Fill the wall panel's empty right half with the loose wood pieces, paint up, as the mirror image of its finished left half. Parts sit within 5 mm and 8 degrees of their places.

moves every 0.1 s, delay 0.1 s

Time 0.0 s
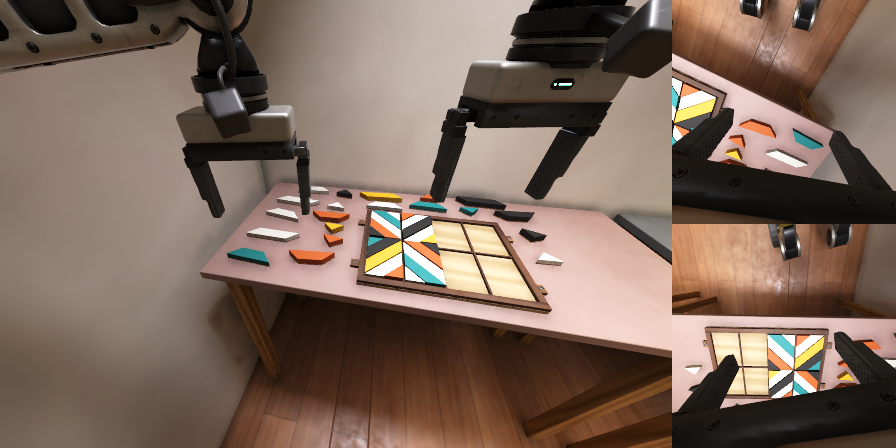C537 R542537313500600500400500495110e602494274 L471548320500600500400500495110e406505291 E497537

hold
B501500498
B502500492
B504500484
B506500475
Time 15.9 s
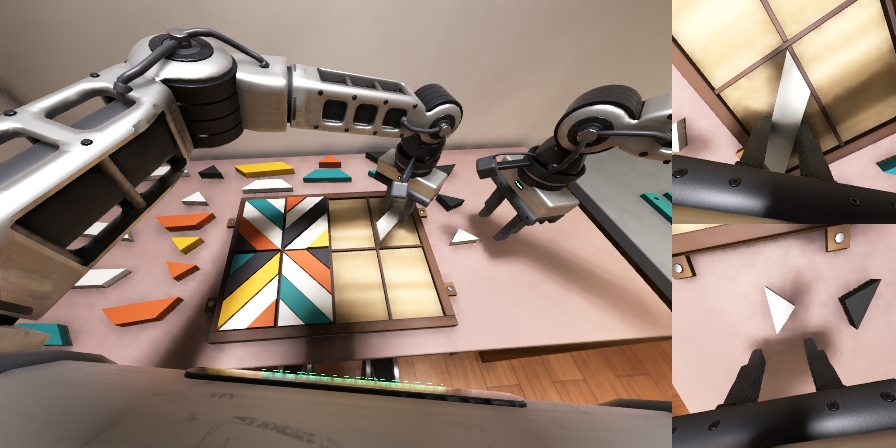C555 R573596316500600500487500599046e619520265 L528601327497600497424500566030e461532314 E504555

L499503499502500498507
hold
L500500500
hold
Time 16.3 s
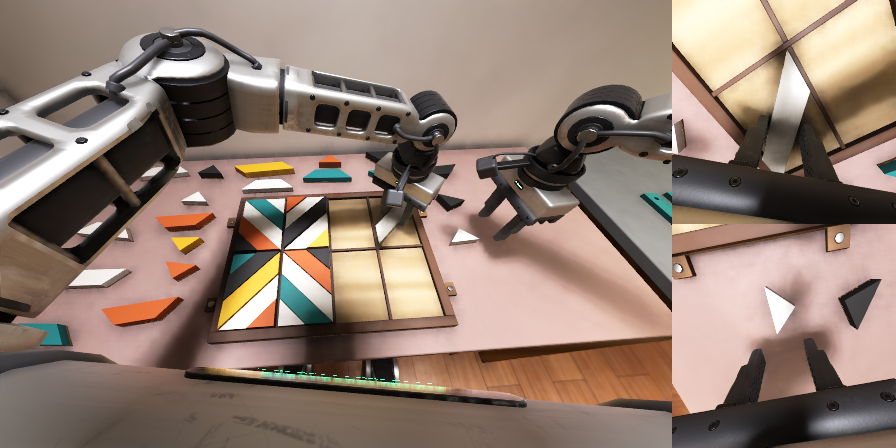C555 R573596316500600500487500599046e619520265 L528602327500600500424500566037e459532314 E504555

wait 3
R507500500 L500494500
R513499499 L499488500500500500508
R509501499 L494481502500497500500
R498504500 L487477504500493500500
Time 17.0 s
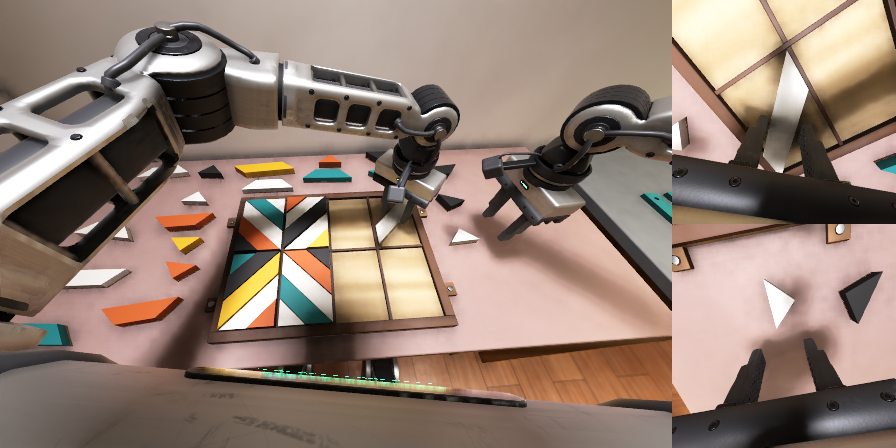C555 R576596316500600500487500599046e620521262 L528600327500600500425500566044e458531314 E504555

R477508502e494505516 L474480508500487500500
R461511503e487505529 L461485511500482500500
R468510502e488502524 L449492514500476500500
R483507501501500501500e493500512 L441498516500471500500
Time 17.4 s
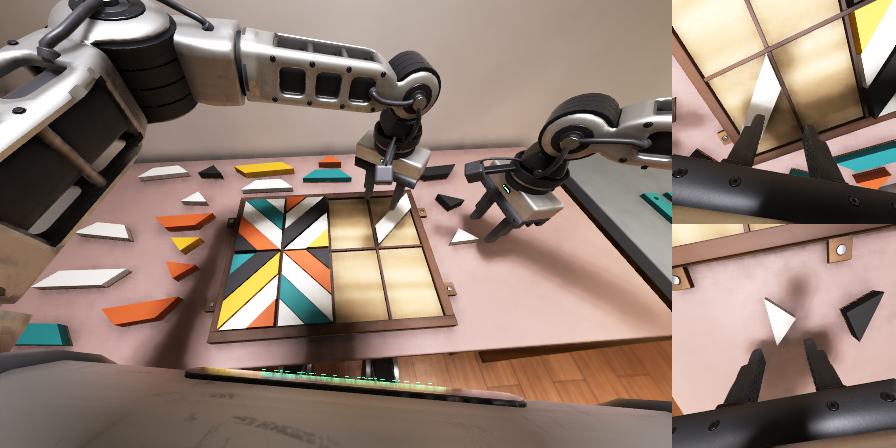C555 R568599316501600500487500599046e617522269 L517591330500600500414500551045e447525316 E504555

R494504500 L438501517499469500500
L437500517500469500500
L436500517500469501500
L436500517499469501500
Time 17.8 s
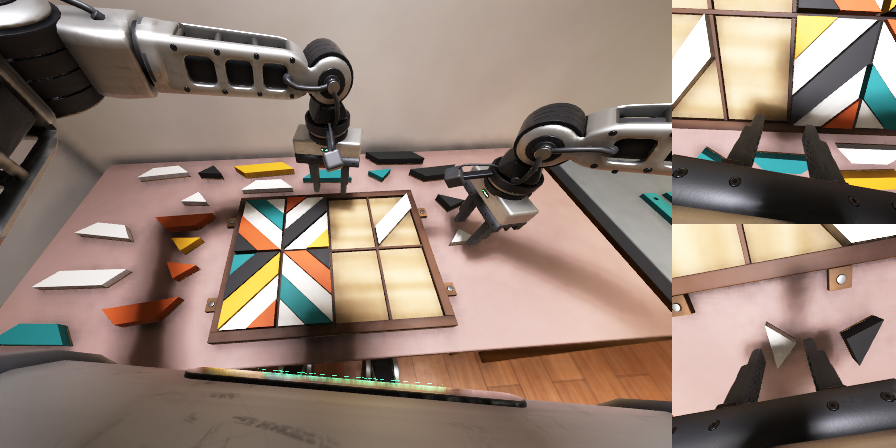C555 R563601316500600500487500599046e616522272 L490591337501600500400501507045e423524314 E504555

L437500517499469500500e458496481
L437500517500469500500
L437500518500469501500
L437500518500469501500
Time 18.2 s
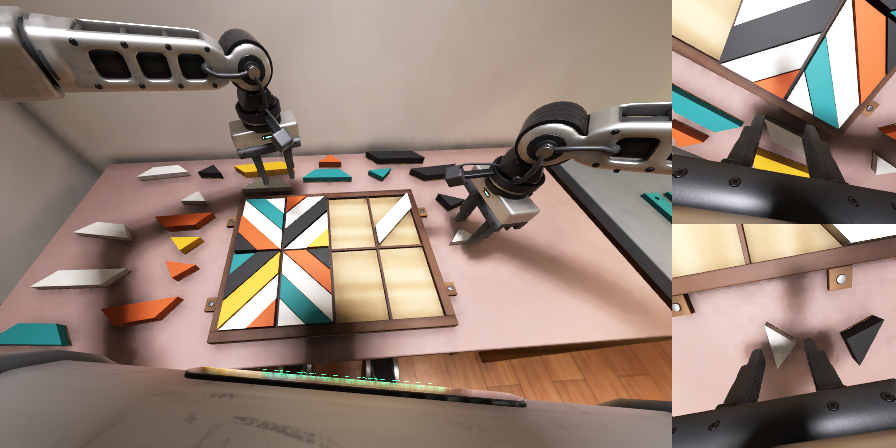C555 R563601316500600500487500599046e616522272 L462590345501600500408501460045e403522305 E504555

L437500518500469501500
L437500517500470500500
L437500517500470500500
L436500517500469501500e486501486
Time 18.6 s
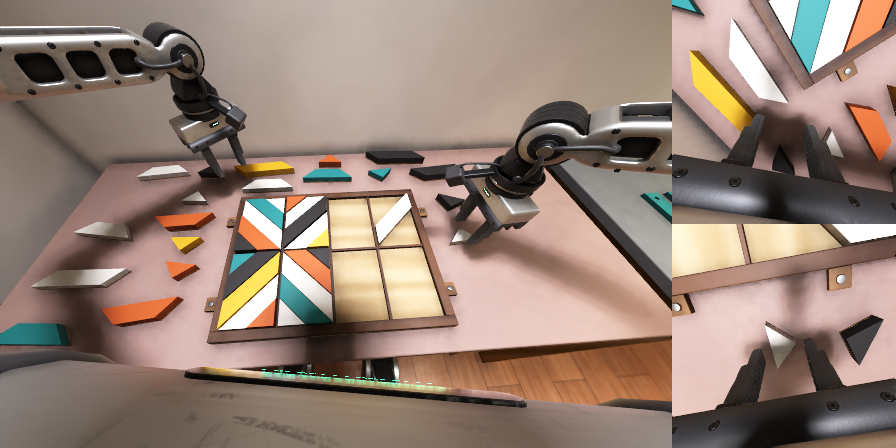C555 R563601317500600500487499599046e616522272 L434590353501600500437500422045e391524296 E504555

L437500517500469501500e491501491
L438501518500469500500e495503494
L440506517500471500500e500504500
L445511515500474501500
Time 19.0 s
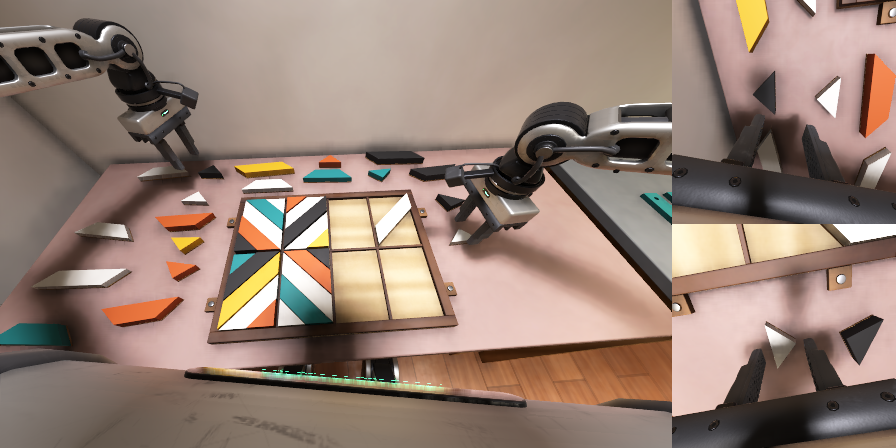C555 R563601317500600500487499599046e616522272 L406591361501600500480500402045e387526292 E504555

L457515512501479501500
L470519509501485501500
L483518506500491501500
L493513503
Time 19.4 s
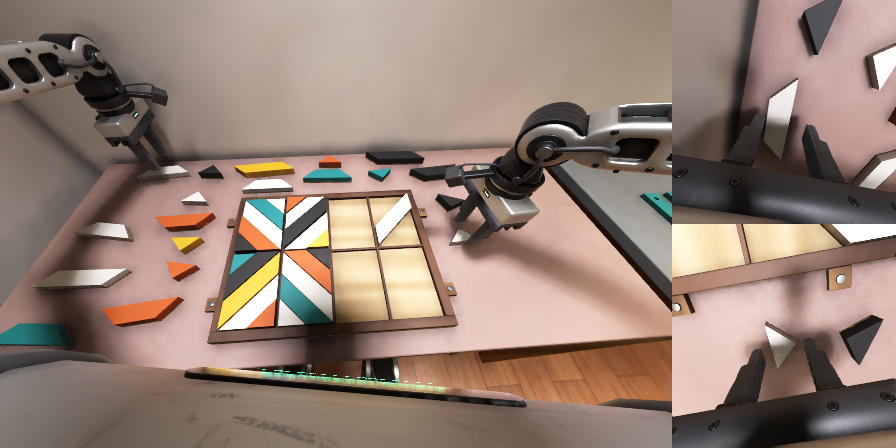C555 R564601317500600500487499599046e616522272 L386597366501600500513500401045e389530295 E504555

L498506501
L500502500501500500500
hold
hold
